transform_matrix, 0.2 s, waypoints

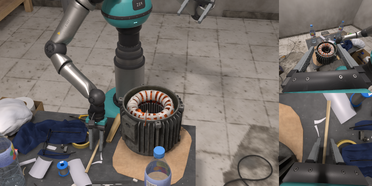R 282 -375 15, 17 -20 -96, -75 -66 0, 31. L 304 88 489, 29 -87 -41, -92 -37 14, 80. Camera 1127 -777 1000, -64 48 -61, 60 80 0
right matrix: 0.637 -0.752 0.172 0.282 -0.724 -0.660 -0.201 -0.375 0.264 0.004 -0.964 0.015; gripper: 0.031
left matrix: 0.270 -0.918 0.289 0.304 -0.336 -0.371 -0.866 0.088 0.902 0.137 -0.409 0.489; gripper: 0.080

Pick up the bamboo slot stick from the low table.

right gripper: 0.000
